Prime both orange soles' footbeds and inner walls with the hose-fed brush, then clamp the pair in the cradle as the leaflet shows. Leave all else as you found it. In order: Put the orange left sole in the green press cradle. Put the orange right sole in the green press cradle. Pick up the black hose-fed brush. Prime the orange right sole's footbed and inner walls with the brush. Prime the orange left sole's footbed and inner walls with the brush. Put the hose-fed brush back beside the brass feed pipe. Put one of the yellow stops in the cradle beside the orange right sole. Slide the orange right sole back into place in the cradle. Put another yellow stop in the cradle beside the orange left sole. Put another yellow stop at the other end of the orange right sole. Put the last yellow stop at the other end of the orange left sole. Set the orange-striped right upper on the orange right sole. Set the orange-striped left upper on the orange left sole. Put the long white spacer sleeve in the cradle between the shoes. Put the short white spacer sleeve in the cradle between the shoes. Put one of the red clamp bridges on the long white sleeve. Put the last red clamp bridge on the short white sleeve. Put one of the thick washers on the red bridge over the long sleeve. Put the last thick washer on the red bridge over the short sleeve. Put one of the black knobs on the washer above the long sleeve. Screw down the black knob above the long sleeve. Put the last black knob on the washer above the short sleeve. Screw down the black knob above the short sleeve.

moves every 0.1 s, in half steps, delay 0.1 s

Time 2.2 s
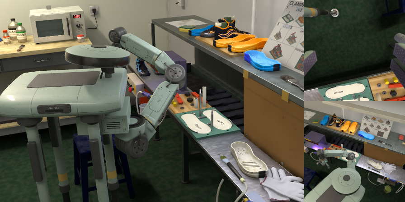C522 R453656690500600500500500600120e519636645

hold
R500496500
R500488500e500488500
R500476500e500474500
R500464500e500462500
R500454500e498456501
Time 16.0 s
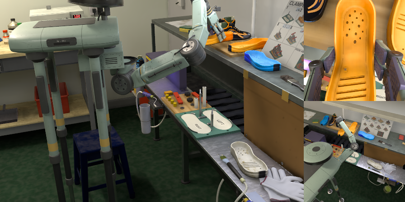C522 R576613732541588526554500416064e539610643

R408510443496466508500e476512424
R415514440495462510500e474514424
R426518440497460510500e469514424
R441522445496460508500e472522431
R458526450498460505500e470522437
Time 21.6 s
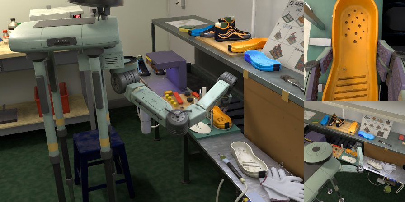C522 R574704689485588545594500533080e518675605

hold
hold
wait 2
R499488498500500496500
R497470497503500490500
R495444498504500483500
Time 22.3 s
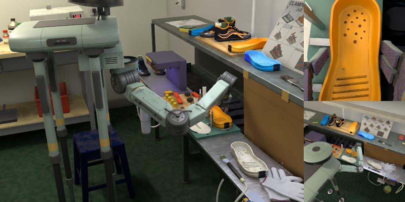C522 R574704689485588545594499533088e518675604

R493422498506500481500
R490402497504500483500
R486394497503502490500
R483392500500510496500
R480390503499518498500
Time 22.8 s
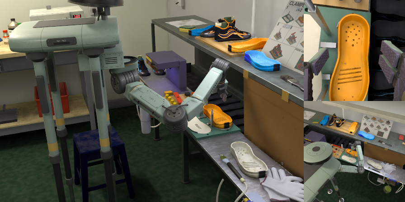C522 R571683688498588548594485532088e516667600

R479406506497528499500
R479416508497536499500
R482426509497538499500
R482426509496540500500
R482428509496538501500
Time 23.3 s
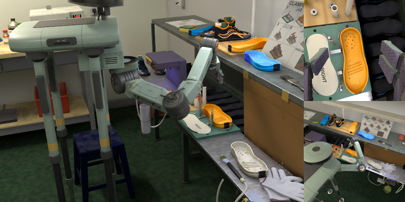C522 R566657690513589543599483504088e517646597

R480424510496538501500
R483424511496540500500e499420509
R487426511497540499500e500420517
R501428515498538501500e505424524
R516428520500538500500e506418534
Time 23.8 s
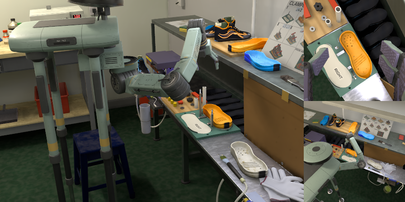C522 R561637693527590533594483469088e517625600

R538426528502538499500
R556428535504538499500
R572434537506538498500
R581438540507536495500e528444569
R589440544507536495500e545470579
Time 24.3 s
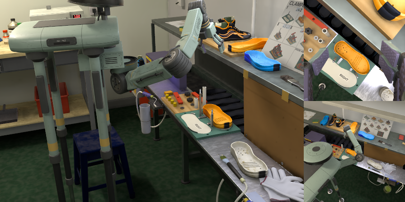C522 R572620700536590524580484442088e520608611

R592450545507534497503e547478585
R598464544510534498500e541482585
R602474543511532500500e544496588
R605488542511530502500e545506592
R608502543514528503503e540508590
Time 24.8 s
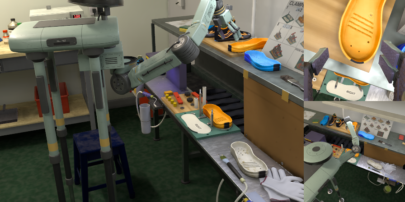C522 R599607712543588519556490417088e534602639

R595508537511526502500e525506578
R580508530509520501500e519502572
R560506522506514500500e513504557
R542506514506510500500
R522506507
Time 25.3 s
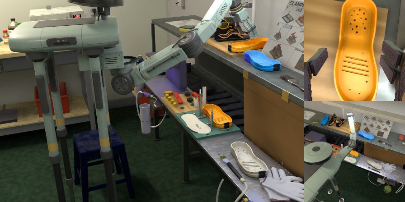C522 R619608721544588518540499408091e538603657

hold
R502502499499500498500
hold
hold
hold
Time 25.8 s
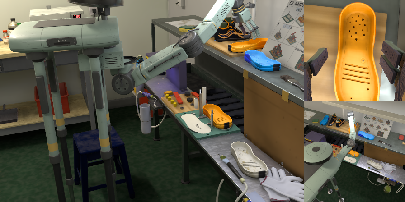C522 R621608721544588518538500407091e538603657

R509510501500502500500
R515524501500506500497
R518542502
R513550501
R509546501500502500500
R504536500
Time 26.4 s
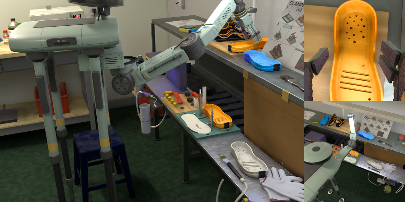C522 R625617721545588517535500406088e541608655

R501518502
hold
hold
R500500500500500500474
hold
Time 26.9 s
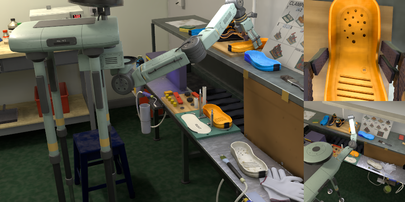C522 R625621721545588517535500406087e541609654

hold
hold
hold
hold
hold
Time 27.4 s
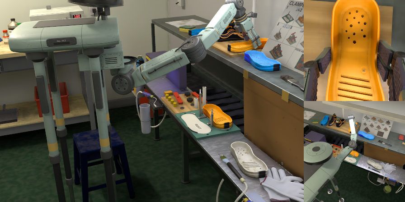C522 R625620721545588517535500406071e541609654

hold
hold
hold
hold
R501502502500500500496
hold
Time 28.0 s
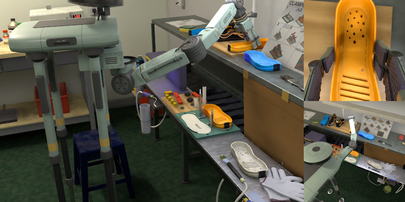C522 R625620721545588517535500406064e541609654

hold
hold
hold
R500482500
R493464498500498500500
R462458489500492500500
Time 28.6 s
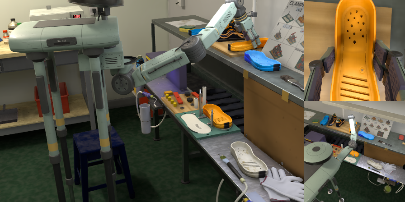C522 R625617721545588517535500406063e540607656

R428464478500486500500
R406472465500482500496
R397480464500478500508
R392484464501476502500e475510416
R394484463499476503500e474514426
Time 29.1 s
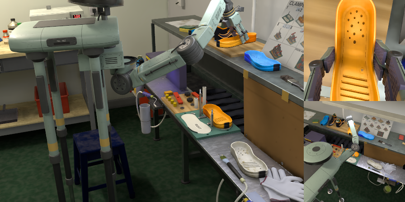C522 R602610714543587524550500413063e534606635

R391488460499472503500
R395494460499468503500
R400502461499464503500
R409508462499462503500
R418514464499460503500
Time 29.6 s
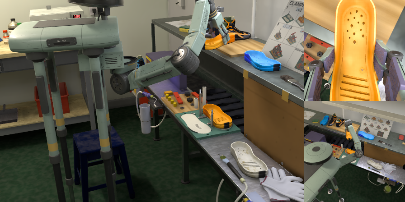C522 R575609704534587535572499431064e527613618

R428518467501460502500e474532448
R432522468501460502500e473532450
R435526469499460503500e469528452
R439534469499460503500e467532452
R446544469499460503500e474542459
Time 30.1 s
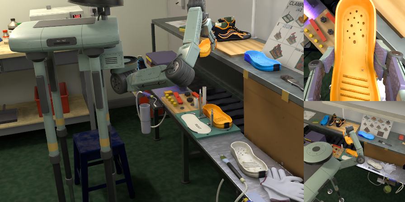C522 R558616696520588544592499460064e520621605

R449556468501460502500e469546456
R452568469501460502500e470552460
R457576471498460501500
R462582472498460501500
R465588470498460501500e472564472
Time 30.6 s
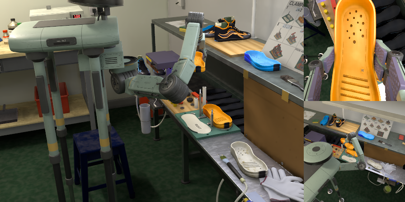C522 R546634688503588548600499496064e514638596

R467590470501462502500e466564472
R474594471500462500500
R486600475498466501500e466556478
R496600478498474501500e466544483
R501588480498484501500e472548489
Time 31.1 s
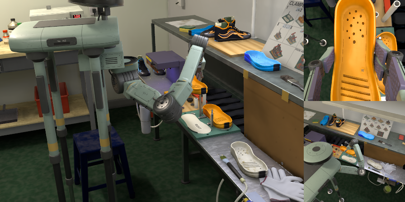C522 R541657682488587547597500525064e507652591

R503568486
R504546492
R503522497
hold
hold
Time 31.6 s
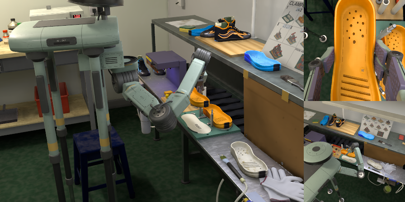C522 R541670679485588546595500530064e502661589

hold
R500518500
R500542500
R500570500499500498500
R502590499
R501598502
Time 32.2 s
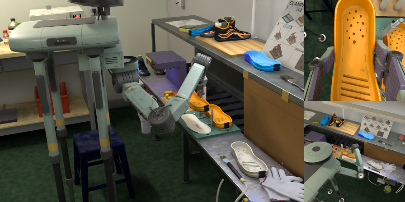C522 R542678679486588546595500530064e500667589

R503592501
R500576500497500499500
R502564499
R502544499
R500530500
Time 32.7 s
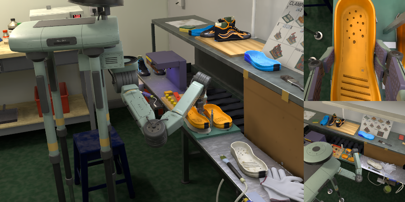C522 R542701680486588545595500530064e493680590

R500514500
R500504500
hold
hold
R500500500
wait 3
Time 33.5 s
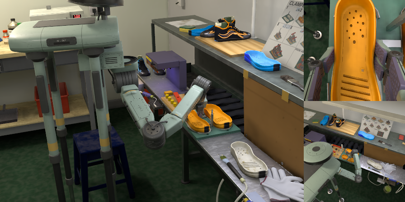C522 R542704680486588545595500530064e492682591

hold
hold
hold
hold
R500500500500500500524
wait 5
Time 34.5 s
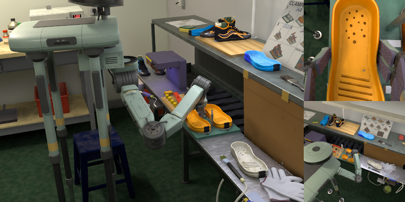C522 R542704680486588545595500530088e492682591

hold
hold
R500482500
R499460498
R500432494501504502500
R501422487500510504496
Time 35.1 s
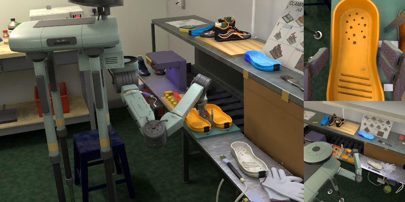C522 R542701679486588545595500530088e493680590

R502442471498522507500
R503476456497532510494
R504496449497538510500
R504500447497538510500
R504500449495538510492
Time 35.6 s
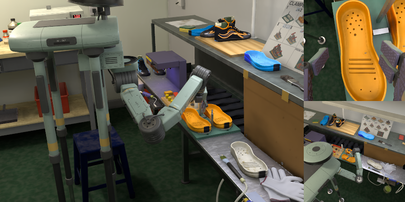C522 R543689671491588546599506509087e489673586

R504500449496538512495
R504502449496538512500
R504502449497538510497
R504500449497538510500
R506500447495538510497
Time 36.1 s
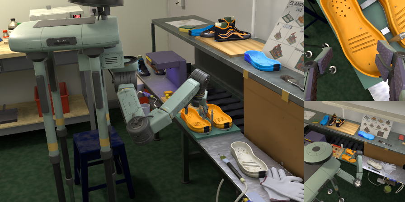C522 R544689658498589545595515475074e477671582

R507502446496536512500
R512502446498536511496
R515504443497538510500
R518504444495538510497
R520506445495538510500e486492497
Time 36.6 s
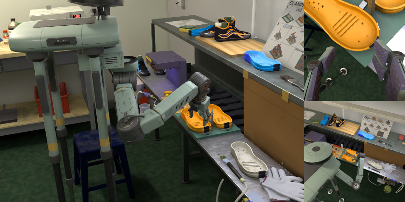C522 R546690644504590543580523444067e469668580

R519506448495538510497
R517504449497538510500
R518504451497538510497
R518504452495536510500
R517504453495536510500
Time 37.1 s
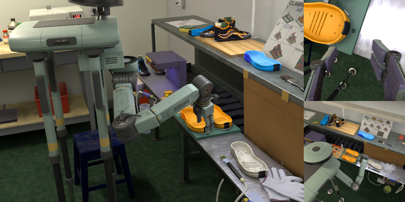C522 R551691630510592538553528420058e465666579

R515504454495538510500
R515504454497538510495
R515504456497538510500
R515504456496538512496
R515504456496538512500
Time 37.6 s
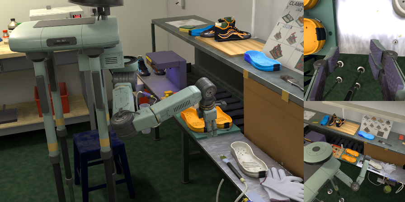C522 R555692618512594532521529406054e464661578

R516504458495538510500
R515504456497538510500
R515504456497538510495
R514504458495538510500
R514504458495538510496
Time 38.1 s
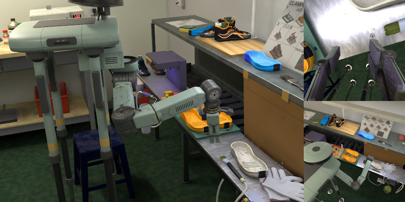C522 R559693605512596524482526405046e466656577

R515504456495538510500
R515504456497536510500
R514504456497536510497
R514504456495538510495e520490501
R515504456495538510500
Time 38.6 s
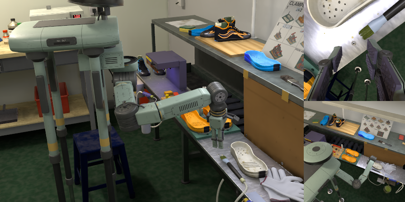C522 R563694594510598518449520416039e469652577

R517504453495538510497
R515504454495536510500
R516504451495538510497
R516504451497538510500
R517504449497538510497
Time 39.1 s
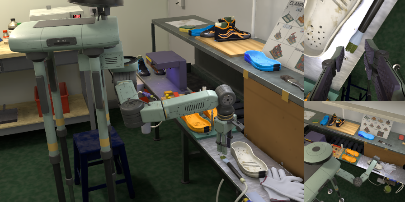C522 R567696582505599512422511439033e476648578

R517504449495536510500
R519506448495536510497
R517504449495534510500
R515506454496530508500
R510512469498520505500
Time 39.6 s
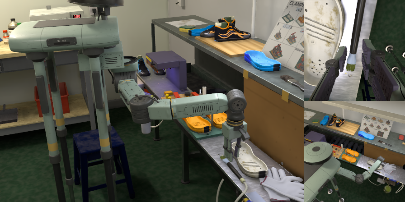C522 R572697568499600509406502467027e485645580

R505520485499510503500
R502514495498504501500
R501506497
hold
hold
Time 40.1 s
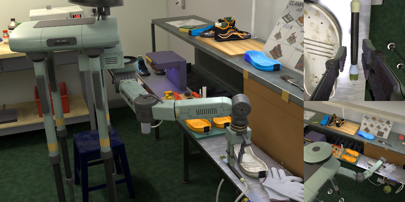C522 R573699565498600508404500474027e487646581

R500512500500502500497
R498526501
R498540501
R500546500
R500544500
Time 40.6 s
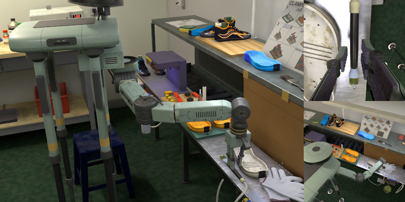C522 R573704565498600508403500475024e486648581

R500534500
R500518500
R500506500
R500506500500500500476
hold
